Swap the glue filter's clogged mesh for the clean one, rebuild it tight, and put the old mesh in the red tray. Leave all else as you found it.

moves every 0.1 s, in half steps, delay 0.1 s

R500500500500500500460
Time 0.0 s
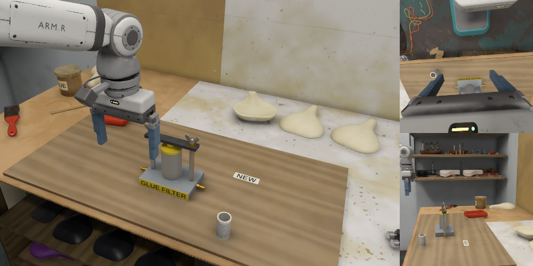C533 R466602390500600500407500537110e414523316

R506502508500500500460
R517506523500500500460
R534512542
R549518561500502500460
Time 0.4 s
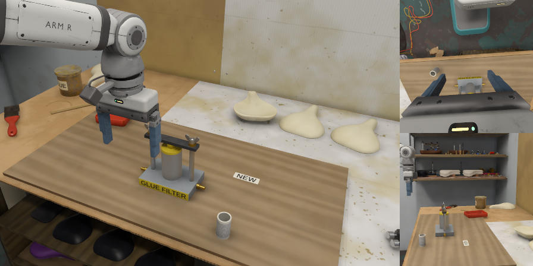C533 R468603393500600500407500537096e415523318

R561524575500502500460
R566526584
R566526586
R566526586501502499500
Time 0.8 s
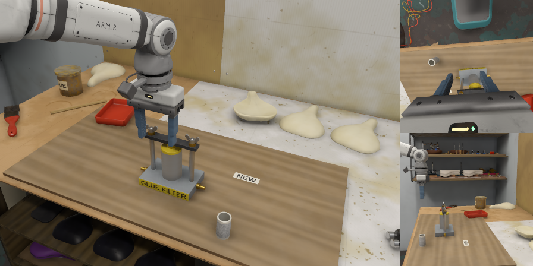C533 R482608411499600499408500538055e430526338

R565526582
R561524578
R549518564
R535512547
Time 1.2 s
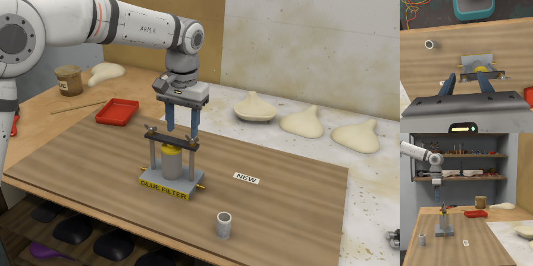C533 R494613427499600499408500539051e441534353

R520506525
hold
R501500501
hold
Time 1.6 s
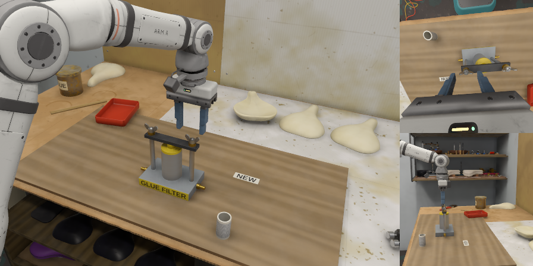C533 R496614430500600500408500539051e444536356

hold
R501504501
R504512507
R506524508
R503534506
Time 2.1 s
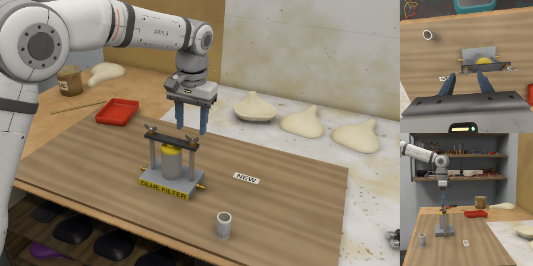C533 R497615431500600500408500539051e444536357

R500534500
R499528499
R500518500
hold
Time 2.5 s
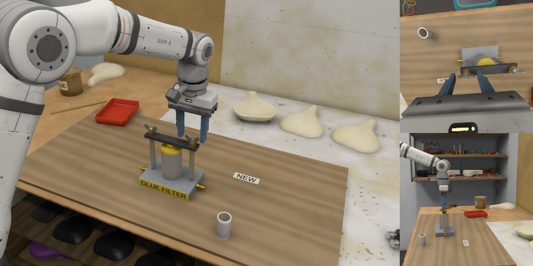C533 R497622431500600500408500539051e445537359

hold
R500498500500500500479
hold
hold
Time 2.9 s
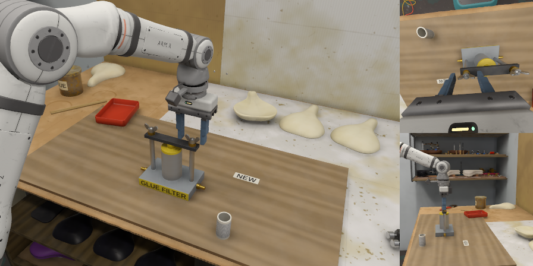C533 R497623431500600500408500539051e445537359

hold
hold
hold
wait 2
R499500499500456500500
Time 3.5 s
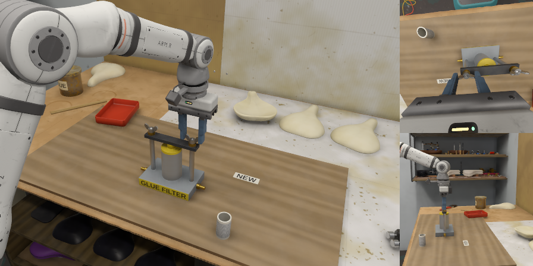C533 R497623431500600500408500539039e445537359

R499500499500410500500
R499500499500386500500
R499500499500384500500
R499500499500384500500
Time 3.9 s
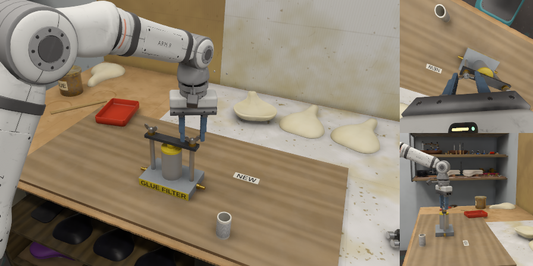C533 R497623431500600500402500480039e445537359

R499500499500384500500
R499500499500384500500
R499500499499384499500
R499500499499384499500
